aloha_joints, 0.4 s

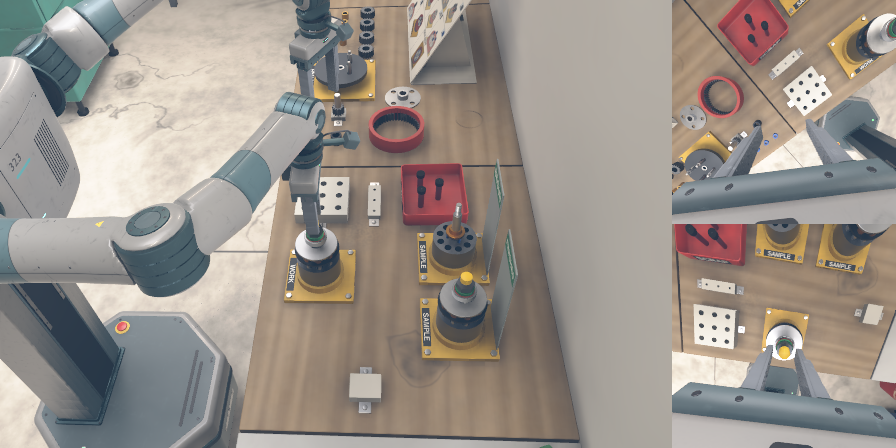R joints 103 15 -100 85 -77 84 -111, 639 -13 196, 0 0 -100, 0 -100 0, 40. L joints 113 45 -107 93 -74 88 15, 638 306 251, 0 0 -100, -51 -86 0, 80. Torso joints 728. Base. Camera 783 -798 1094, -8 65 -76, 100 5 -6
[1.976, 0.787, -1.876, 1.624, -1.294, 1.544, 0.256, 0.63, 1.801, 0.257, -1.750, 1.492, -1.339, 1.467, -1.942, 0.31, 0.728, 0.000, 0.000, 0.000]

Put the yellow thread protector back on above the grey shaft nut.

[1.976, 0.786, -1.876, 1.622, -1.293, 1.544, 0.255, 0.63, 1.863, 0.297, -1.709, 1.399, -1.288, 1.566, -2.063, 0.62, 0.728, 0.000, 0.000, 0.000]
